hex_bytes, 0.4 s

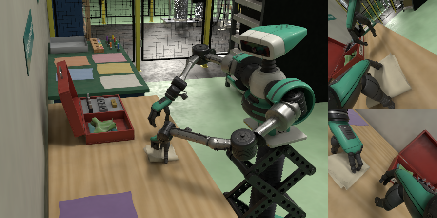R 0 863 1741, 0 100 0, -92 0 -39, 44, tips 15 18 124, 24 76 126, 6 76 125, -10 40 66, -21 39 59. L 16 937 1567, -1 100 6, 26 6 -96, 96, tips 15 14 122, 24 -106 124, 7 -106 125, -10 -40 66, -22 -39 60. Base. Camera 951, 1 41 91, 100 -2 0

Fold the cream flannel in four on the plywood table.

8008008008008008008B08008008008008008008008008008008008008008008008037B7805800800800000800800800800800800800800800800800800800800800800800800
